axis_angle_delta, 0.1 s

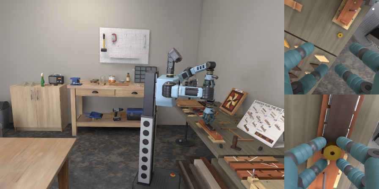R 405 78 78, 0 0 -100, -86 -50 0, 13, tips 19 -15 131, 19 15 131, -19 14 131, -19 -14 131. L 393 251 347, 0 -1 -100, -69 -73 0, 48, tips 19 32 131, 19 -32 131, -19 -13 131, -19 12 131. Base. Camera 215 -1669 660, -23 95 -21, 97 24 4

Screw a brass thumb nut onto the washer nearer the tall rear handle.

right position: 0.0 -0.1 -0.1; rotation: 0.00 0.00 1.00 38.5; gripper: 1.3; thumb: 0.0 0.1 0.0; index: 0.0 0.1 0.0; middle: 0.0 0.0 0.0; ring: 0.0 0.0 0.0
left gripper: 4.8; thumb: 0.0 0.0 0.0; index: 0.0 0.0 0.0; middle: 0.0 0.0 0.0; ring: 0.0 0.1 -0.1
base: 0.0 0.0 0.0
